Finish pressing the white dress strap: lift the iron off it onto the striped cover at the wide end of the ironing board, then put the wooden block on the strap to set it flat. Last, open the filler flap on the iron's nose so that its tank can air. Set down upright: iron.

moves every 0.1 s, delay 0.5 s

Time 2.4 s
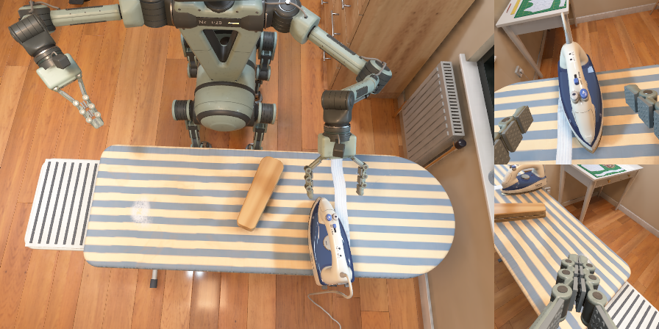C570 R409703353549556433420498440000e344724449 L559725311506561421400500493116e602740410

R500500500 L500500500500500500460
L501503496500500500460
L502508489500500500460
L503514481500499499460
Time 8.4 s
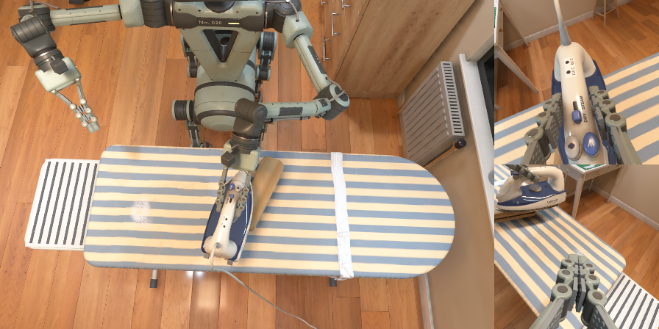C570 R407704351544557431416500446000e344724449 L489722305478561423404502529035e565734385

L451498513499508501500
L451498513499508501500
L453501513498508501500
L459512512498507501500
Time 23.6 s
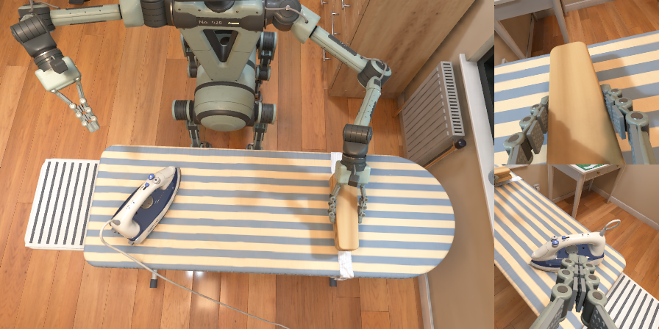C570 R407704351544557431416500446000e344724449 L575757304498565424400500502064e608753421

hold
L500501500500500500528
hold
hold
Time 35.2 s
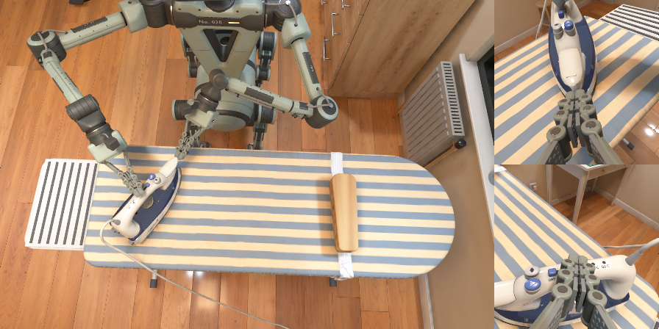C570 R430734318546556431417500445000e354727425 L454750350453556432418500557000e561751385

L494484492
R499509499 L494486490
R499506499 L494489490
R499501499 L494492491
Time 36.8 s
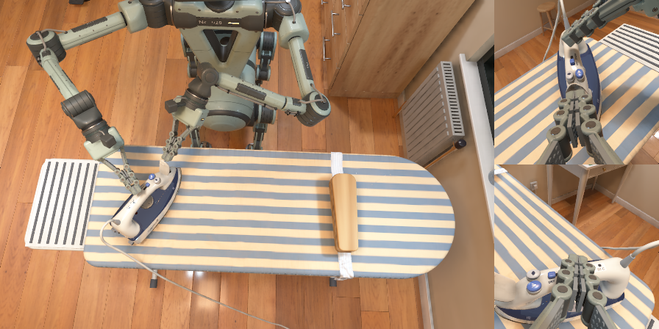C570 R429729318545558432417500445000e355725424 L449732343454557432418500557000e552739381

R497494505500500500540 L506496508500500500540
R493486510500500500540 L511492516500500500540
R490478515500500500540 L516487523500500500540
R488475517500500500540 L519485526501500500540
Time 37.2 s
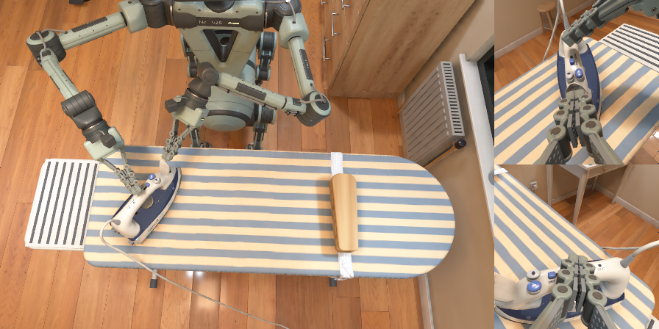C570 R429729318545558432417500445000e355725424 L449732343454557432418500557000e552739381

R488474519500500500540 L517485525501500499540
R488474519500500500540 L514487522500500499540
R489478516500500500540 L511491517500500500540
R491481513500500500540 L509493512500500500540
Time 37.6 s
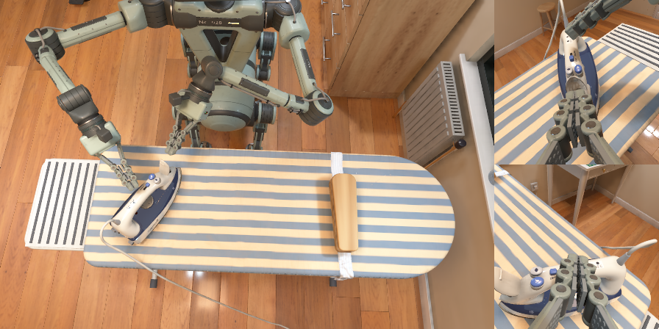C570 R427725321545557432417500445005e354725426 L453730348453557432418500557001e554738382

R493486510500500500540 L505497506500500500540
R495489507500500500536 L501499502500500500540
R498494503 L499500500501500500529
R499499501
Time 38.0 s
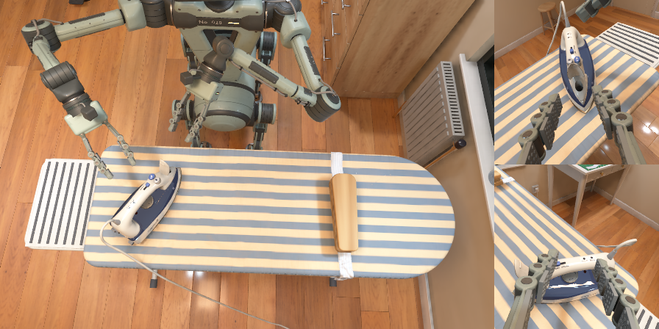C570 R421714329545557431416500445058e352722431 L460724358454557432418500557051e558734383

hold
L500501500
hold
hold
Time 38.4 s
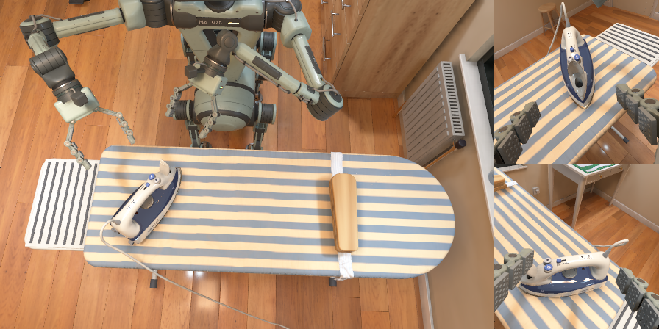C570 R419708334545557431416500445113e351721433 L462723361453557432418500557107e560733383

hold
hold
hold
hold
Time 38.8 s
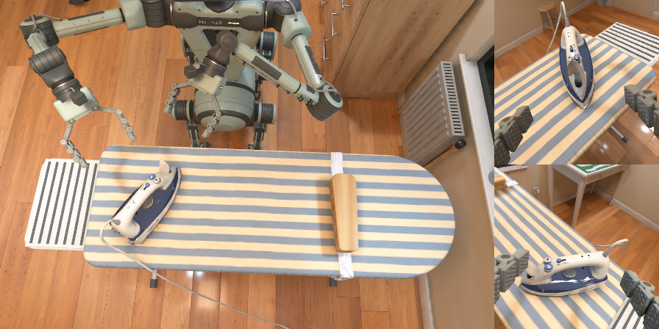C570 R419708334545557432416500445116e351721433 L461723361453557433418500557115e560733383

hold
hold
hold
hold
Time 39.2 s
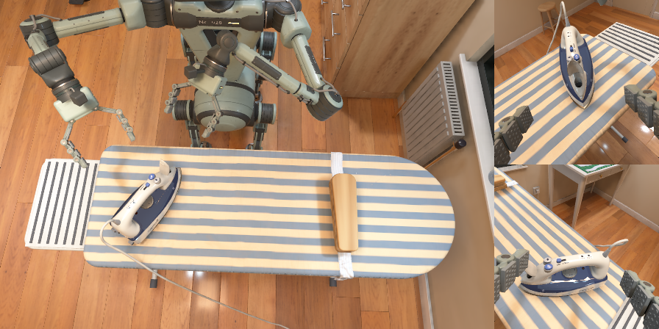C570 R419708334545557432416500445116e351721433 L462723361453557433418500557115e560733383

hold
hold
hold
hold
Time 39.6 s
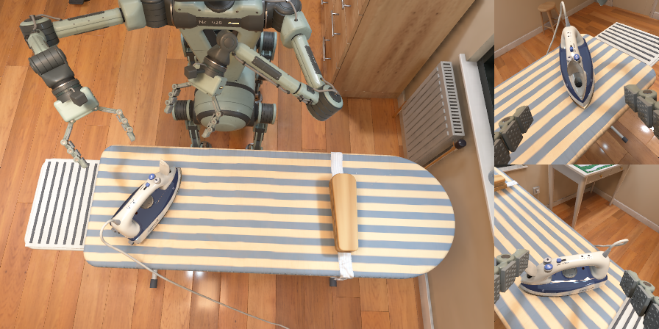C570 R419708334545557432416500445116e351721433 L462723361453557433418500557115e560733383

hold
hold
hold
hold
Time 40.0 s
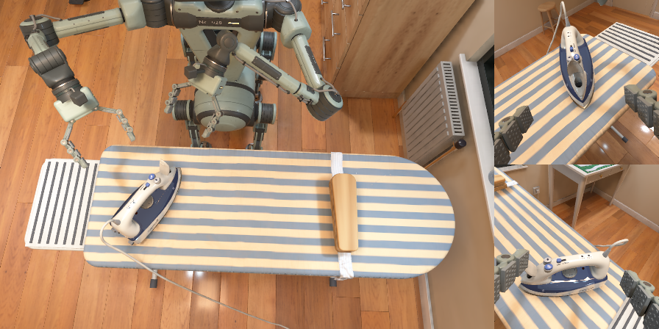C570 R419708334545557432416500445116e351721433 L462723361453557433418500557115e560733383

done
